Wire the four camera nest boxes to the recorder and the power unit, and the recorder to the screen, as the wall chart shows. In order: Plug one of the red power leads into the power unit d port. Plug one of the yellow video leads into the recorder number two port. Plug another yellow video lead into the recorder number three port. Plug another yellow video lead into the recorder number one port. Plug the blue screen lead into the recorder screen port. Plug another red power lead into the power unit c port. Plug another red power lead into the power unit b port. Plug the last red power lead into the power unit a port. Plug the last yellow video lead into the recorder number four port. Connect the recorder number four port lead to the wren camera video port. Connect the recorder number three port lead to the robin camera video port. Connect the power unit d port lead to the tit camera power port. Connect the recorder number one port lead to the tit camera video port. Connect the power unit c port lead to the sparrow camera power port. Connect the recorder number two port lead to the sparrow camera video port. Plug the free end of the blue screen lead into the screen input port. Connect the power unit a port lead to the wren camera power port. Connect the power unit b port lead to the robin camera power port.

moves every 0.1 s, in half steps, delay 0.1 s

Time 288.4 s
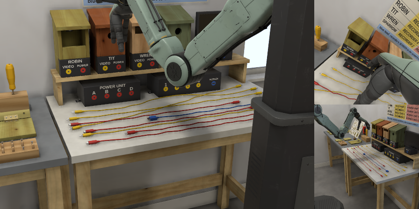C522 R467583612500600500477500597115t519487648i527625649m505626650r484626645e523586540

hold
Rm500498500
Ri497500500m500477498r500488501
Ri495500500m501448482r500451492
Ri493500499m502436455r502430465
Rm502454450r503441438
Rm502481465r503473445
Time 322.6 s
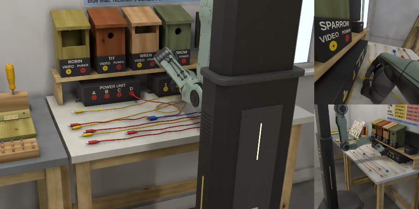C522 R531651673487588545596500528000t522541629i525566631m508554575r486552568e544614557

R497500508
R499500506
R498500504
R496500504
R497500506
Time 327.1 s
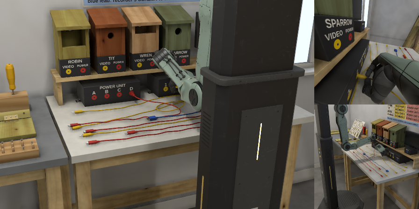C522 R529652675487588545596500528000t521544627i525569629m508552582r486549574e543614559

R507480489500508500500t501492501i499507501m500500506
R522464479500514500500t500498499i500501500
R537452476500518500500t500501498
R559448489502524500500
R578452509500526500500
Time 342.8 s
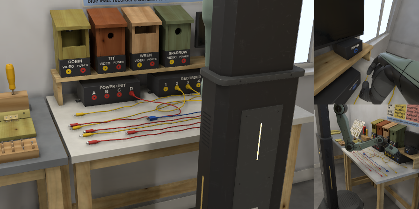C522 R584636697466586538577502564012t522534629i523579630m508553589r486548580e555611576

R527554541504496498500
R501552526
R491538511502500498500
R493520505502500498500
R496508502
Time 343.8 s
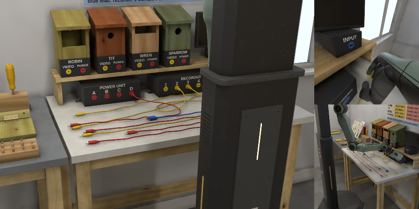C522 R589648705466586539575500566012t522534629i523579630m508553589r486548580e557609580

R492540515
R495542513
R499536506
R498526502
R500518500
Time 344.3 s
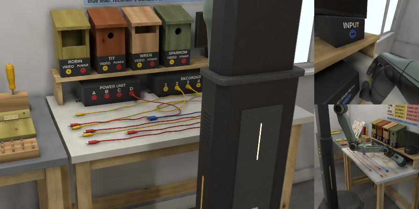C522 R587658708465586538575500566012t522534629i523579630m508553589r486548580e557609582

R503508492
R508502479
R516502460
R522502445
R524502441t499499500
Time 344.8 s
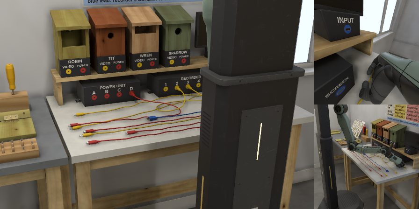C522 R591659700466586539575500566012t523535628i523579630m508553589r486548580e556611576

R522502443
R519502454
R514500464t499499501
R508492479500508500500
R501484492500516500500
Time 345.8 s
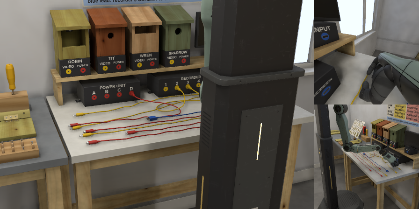C522 R596653689478585547591500541013t522534629i523579630m508553589r486548580e552613565

R500492500498538500500
R500494502500536498500
R500498500500536498500
R502498500498538500500
R502496502498536500500
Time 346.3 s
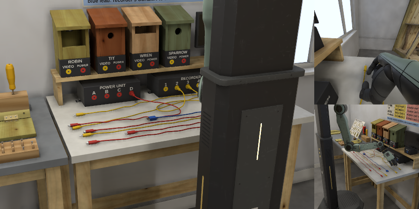C522 R597651689499585552600500502013t522534629i523579630m508553589r486548580e550612571

R502498502500536500500
R500496502500538500500
R500496502498536500500
R502496502498536500500
R502498502498536502500
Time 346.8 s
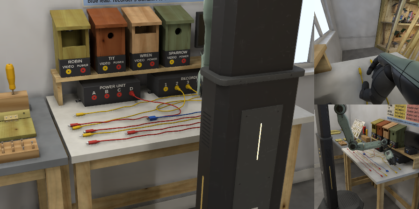C522 R598650689517585549595500467013t522534629i523579630m508553589r486548580e549610582

R502496502498536502500
R504496502498538500500
R504496502498538500500
R506496501498536500500
R508500501500534500500
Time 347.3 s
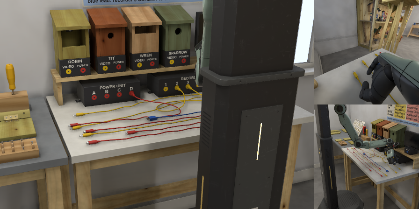C522 R600649689532586541579500439013t522534629i523579630m508553589r486548580e549605594

R506504501500530500500
R502506502498522500500
R500504500498514502500
R500504500
R500502500500502500500
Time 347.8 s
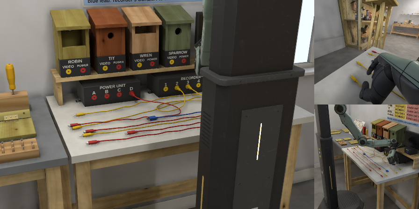C522 R601650688539586533564500423013t522534629i523579630m508553589r486548580e550599605

R500500500
hold
hold
R506494501500498500500
R512490503500496500500
R515496504500496500500
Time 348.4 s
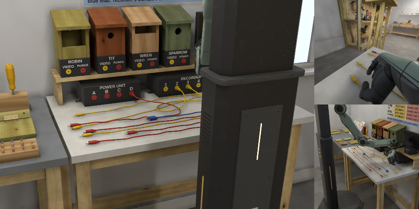C522 R603649689539586534565500424013t522534629i523579630m508553589r486548580e550599605

R515504506500496500500
R511506505
R504504504
hold
hold
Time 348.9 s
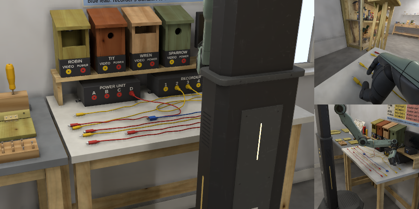C522 R605650690539586534566500425013t522534629i523579630m508553589r486548580e551598606

hold
R514514517500504500500
R530528533500508500500
R530534535500508502500
R521536524500506502500
R509526511
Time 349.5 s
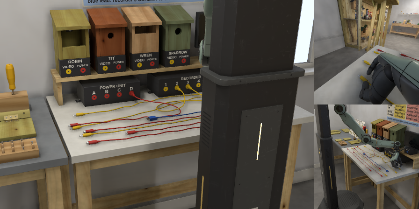C522 R611658696540586532562500421013t522534629i523579630m508553589r486548580e555590617

R502516502t500502499i500499500
R500510498t500505499i500495500
Rt500505500
R500504500i501495500
Ri501495500
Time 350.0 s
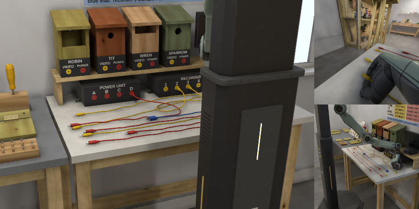C522 R611660697540586532562501421006t523538628i524574630m508553589r486548580e555588619

Ri501495500
Rt499501500i500495500
Rt499502500i500495500
Rt500499500i499500500
Rt500502499i501498498m500500499r500500499
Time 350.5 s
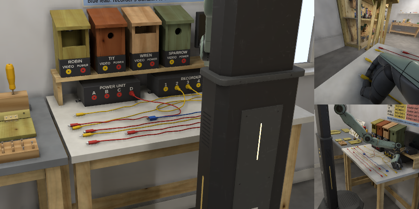C522 R611660697540586532562501421002t523539628i524568631m508553589r486548580e555588619

Rt500506497i501495496m500500496r500500496
Rt500509497i501492496
Rm500500496r500500496
Rt501508497i502493497m500500496r500500497
Ri502492497m500500496r500500497
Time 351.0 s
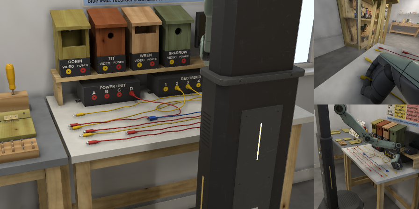C522 R611660697540586532562501421000t522542627i525567629m508553584r486548575e555588619

R500496498t501508497m500500496r500501497
R500488498500498500500m500500496r500501497
R496472496500494500500t501507498i500493497r500501497
R491460493500490500500t501504499i500496498m500500497r500501497
R487456489500484498500t501503499m500501497r500501497
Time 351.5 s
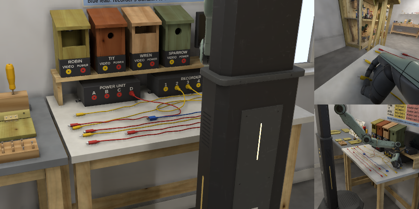C522 R610654696538586534565501424000t522542628i525566631m508553578r486550570e554593614

R484456486500480498500t501505498i500495497r500501498
R487464487500480500500t501506498i500494497r500502499
R489474489500484500500t501507497i501493496
R493484493500490498500t501508497
R496492496i502492495
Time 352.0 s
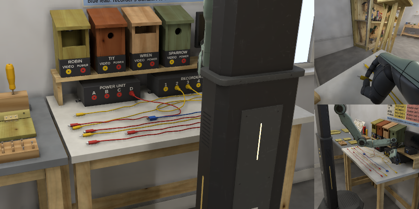C522 R607645693533586539576500435000t522542628i525566631m508554576r486552567e552600602

R498496498500498500500t501505498i501495497
Rt501503499i500497498
R500500500i500497498
hold
hold
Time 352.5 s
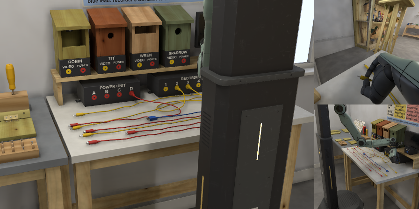C522 R606645693533586539577500436000t522542628i525567631m508554576r486552568e552601602

R494478499500498500500
R481458494500494500500
R452452485500484500500t501504499i501495498
R425456476500474500500t501505498i501494497
R410468472498468500500t501506498
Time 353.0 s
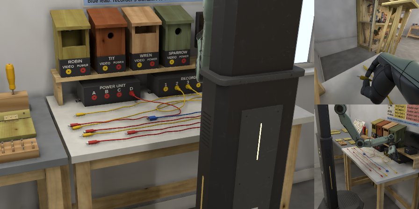C522 R598637691529586542582500443000t522542629i525566631m508554576r486552568e550603598

R404482471498466500500t501508497i501493496
R402490469498466500500i502492496
R404494467498464500500t502509496i502491495
R403498465498464502500t502510496
R403500463498464502500
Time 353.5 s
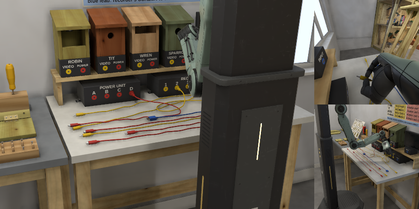C522 R569632682512587548597500476000t523542629i525566631m508554576r486552568e542611577

R403502461498464500500
R405506460498464500500
R407512460498464502500
R407516458498464502500
R409522458498466500500
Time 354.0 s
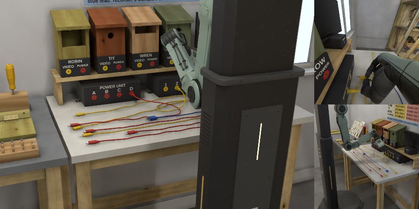C522 R542634671496588548600499509000t523542629i525566631m508554576r486552568e542614560

R411532460498466500500
R415546475498468502500
R422560491498474502500
R445560508498484502500
R468552518500492502500
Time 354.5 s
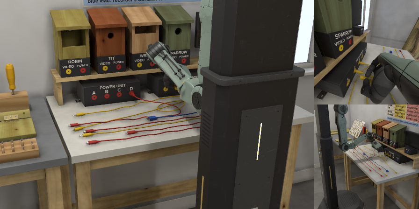C522 R520646666485588544594499533000t523542629i525566631m508554576r486552568e544614554

R486534516500496502500
R495518509
hold
R498502500500498500500t502506497i501493496
Rt501504498i500495497
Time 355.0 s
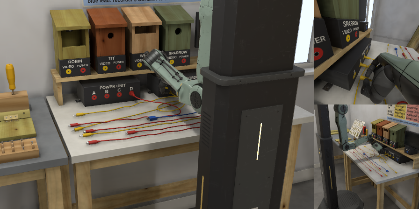C522 R518651668484588544594500535000t523542629i525566631m508554576r486552568e544614555

hold
hold
R500500504502500502500
R499500506
R499500506
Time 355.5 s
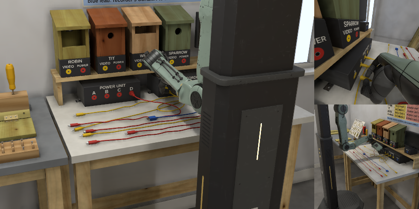C522 R518651669483588545594500535000t523542629i525566631m508554576r486552568e544614555

R497500506
R496500504
R498500504
R498500504
R498500504
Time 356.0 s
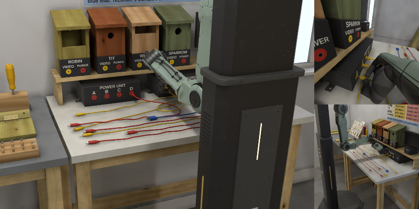C522 R517651670483588545594500535000t523542629i525566631m508554576r486552568e543614556

R498500504
hold
hold
R498498502t502507497i502493496m500500501r500499500
R496498504t502512495i502489494r500499501
R495498509t503517491i503484490
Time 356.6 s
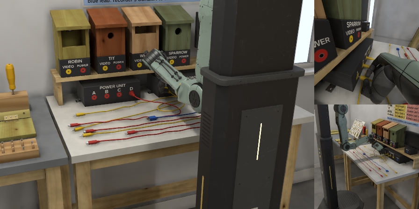C522 R517651671483588545594500535000t523542629i525566631m508554576r486552568e542614557

R494500515t504519489i504482488
R492500517t504520489i504481487r500500499
R492498517m500500499
R493498513
R497498508t504515492i503485491
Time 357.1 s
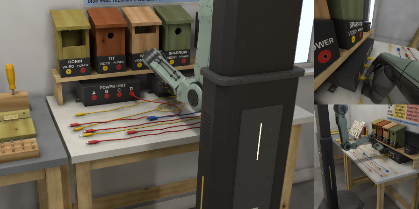C522 R516651673483588545594500535000t521542628i525567631m508554576r486551567e541614559

R500500500t502505498i501495497m500500501
R501500494t501500500i500501500m500500501
R503500492t500499500
R503502490i500501500
R504506483t500498500i500501500
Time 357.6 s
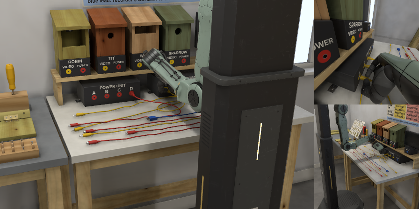C522 R516651672483588545594500535000t522542629i525567631m508554577r486551567e542614558

R504508481t500504499i500497498m500499513r500497512
Rt501509497i501492496m500499510r500498509
Rt502513494i502488493m500500503r500500504
R498500502t501512494i502489494m500500496r500500497
Rt501507497i501492496r500500497
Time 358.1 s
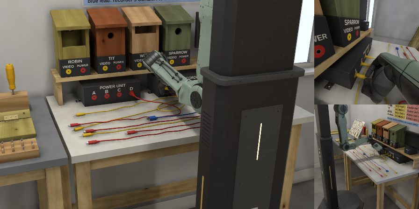C522 R517652669483588545594500535000t522545628i525566630m508553586r486549576e544614555

R496498504t501508497i502491495m500500496r500501497
R495498507t501510496i502489494r500501497
R493498513t502512494i503487492m500500496r500501497
R492498517t503514493i503485491m500500497r500501497
R488496519t504515492i504483489m500501497r500501497
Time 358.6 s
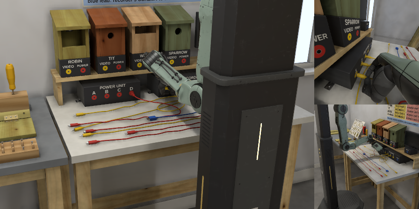C522 R517653669483588545594500535000t521547627i525566630m508553579r486550570e543614556

R486496522t505516491i504481488r500501498
R488498517
hold
R491496511t505516492
R495496507
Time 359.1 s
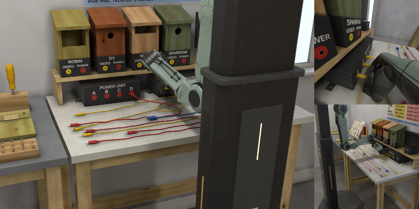C522 R517653670483588545594500535000t520547626i525566630m508554576r486552568e542614557

hold
hold
hold
R494498505t504513493i503484490r500500501
R496498502t503502499i501497496m500499505r500498505
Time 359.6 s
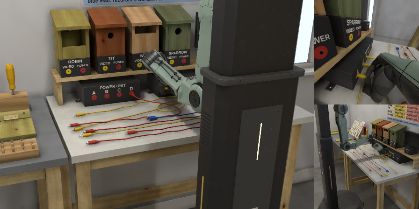C522 R517653670483588545594500535000t520548626i525566631m508554576r486552568e542614557

Rt502489503i498512499m500500507r500497508
R496496502t501483503i497517500m500498510r500499507
R498492500t502482504i497518501m499499509r500499507
R503486494500500500500i499508501m499500506
R508474485t500497499i500501500
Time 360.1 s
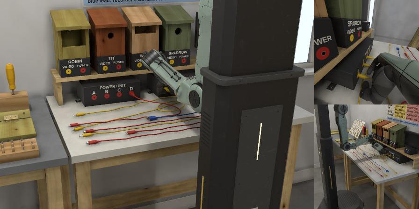C522 R516652670483588545594500535015t522532630i523582630m508552587r486549577e543614557

R510464479r500500501
R509452477
R508444479
R508458479
R508478479
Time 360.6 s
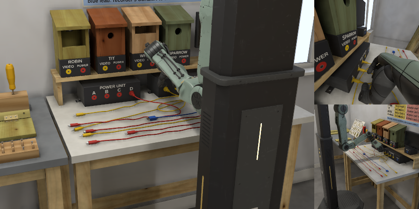C522 R519639665483587545594500535020t522529629i523584630m508553590r486548580e545614553

R506490485
hold
hold
hold
hold
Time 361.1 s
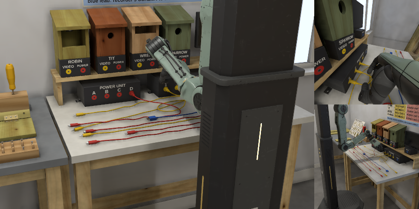C522 R520637662483588545594500535020t522529629i523584630m508553590r486548580e546614552

hold
B493500500
B482500499
B470500500
B460500501
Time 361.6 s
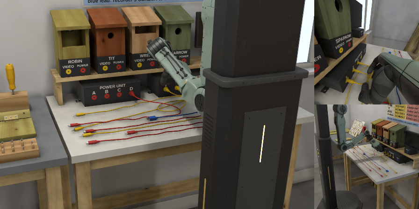C522 R523638656483588545594500535019t522529629i523584630m508553590r486548580e548614545

B453500501
B448500501
B446500501
R500500500 B447500500
B452500500
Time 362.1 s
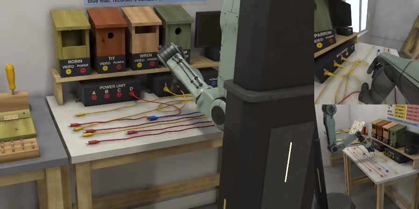C522 R533637629483588545594500535019t522529629i523584630m508553590r486548580e559614519

B460500500
B470500500
B481500500
B492500500
hold
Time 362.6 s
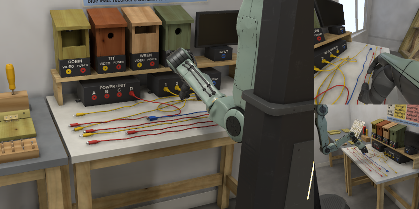C522 R538637615483587545594500535019t522529629i523584630m508553590r486548580e564614505

hold
hold
hold
hold
hold
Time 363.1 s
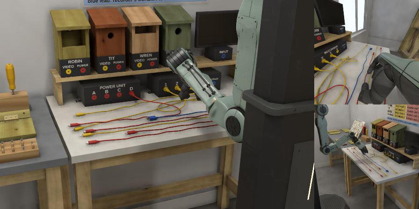C522 R538637616483588545594500535019t522529629i523584630m508553590r486548580e564614505

hold
R500490500500492500500
R500480500500482500500
R496472500500474500500
R490472501502468500500
